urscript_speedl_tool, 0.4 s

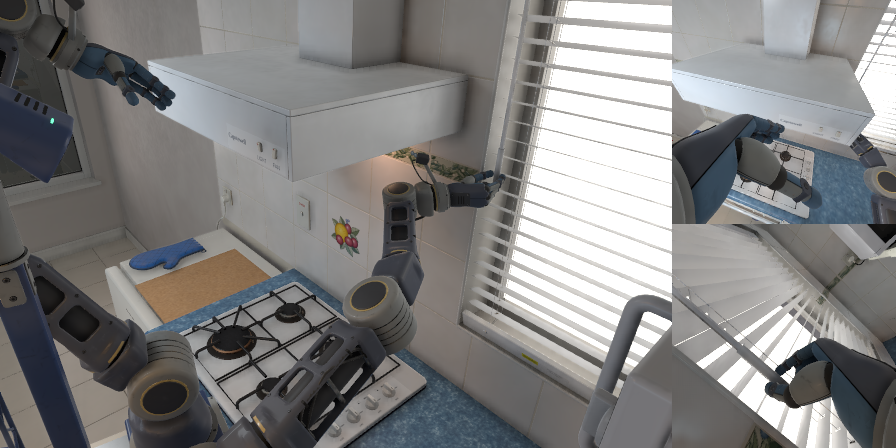R 347 394 965, 75 -20 63, 64 0 -77, 6, tips 13 27 104, 13 53 105, 5 38 53, -9 36 47. L -295 183 773, 71 64 -27, -21 -17 -96, 81, tips 13 10 103, 18 -89 104, 3 -89 105, -11 -90 102. Camera 1041, 0 47 88, 100 -1 0

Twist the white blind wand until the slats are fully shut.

speedl(in_tool([0.000, 0.008, 0.000, 1.00, -0.09, 0.18]), a=5) # right
rq_move(220) # right
set_thumb([-0.002, -0.001, 0.002]) # right
set_index([-0.001, 0.001, 0.001]) # right
set_middle([0.000, -0.003, 0.008]) # right
set_ring([0.000, -0.005, 0.012]) # right
speedl(in_tool([0.001, 0.000, 0.001, 0.00, 0.00, 0.00]), a=5) # left
rq_move(0) # left
set_thumb([0.000, 0.000, 0.000]) # left
set_index([0.000, 0.000, 0.000]) # left
set_middle([0.000, 0.000, 0.000]) # left
set_ring([0.000, 0.000, 0.000]) # left
